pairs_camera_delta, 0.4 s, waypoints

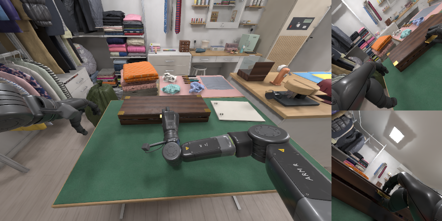R -1 27 579, -5 -16 99, -2 -99 -16, 17, tips 15 31 124, 24 63 125, 6 63 125, -9 40 66, -21 39 59. L -281 42 414, 0 64 77, -6 77 -64, 72, tips 15 -3 124, 24 -90 125, 7 -90 126, -10 -40 66, -21 -39 59. Base. Head -3 30. Camera 1268, 1 -77 -64

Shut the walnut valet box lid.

R: position x=+0 y=+4 z=+3 rotation rx=+0.8 ry=+0.1 rz=+0.1 grip=-2 thumb thumb_x=+0 thumb_y=+1 thumb_z=+0 middle middle_x=+0 middle_y=-1 middle_z=+0 ring ring_x=+0 ring_y=+0 ring_z=+0 little little_x=+0 little_y=+0 little_z=+0 | L: position x=+0 y=+0 z=+0 grip=+1 thumb thumb_x=+0 thumb_y=-1 thumb_z=+0 index index_x=+0 index_y=+0 index_z=+0 middle middle_x=+0 middle_y=+0 middle_z=+0 ring ring_x=+0 ring_y=+0 ring_z=+0 little little_x=+0 little_y=+0 little_z=+0 | base forward=+0 left=+0 turn_left=+0.0
